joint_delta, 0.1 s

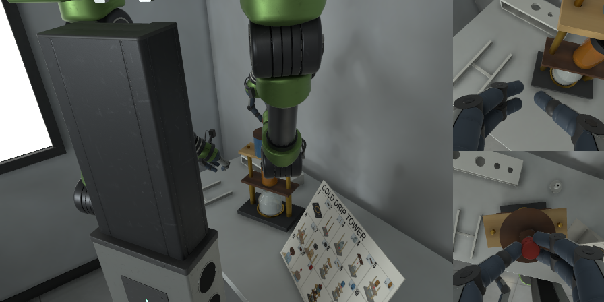R joints -27 21 106 25 -98 132, 537 40 1125, 13 -9 -99, -14 -99 7, 12, tips 0 -15 145, 12 14 146, -12 15 147. L joints 5 -26 122 46 -72 66, 420 170 971, 58 0 -82, 0 -100 0, 12, tips 0 15 145, 12 -14 146, -12 -14 147. Torso joints 767. Base. Camera -574 -484 1690, 74 46 -48, 48 -87 -10

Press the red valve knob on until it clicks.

R500495496500509495488t500507498i500494498m500492497 Lt500500500i500500500m500500500 B500500500
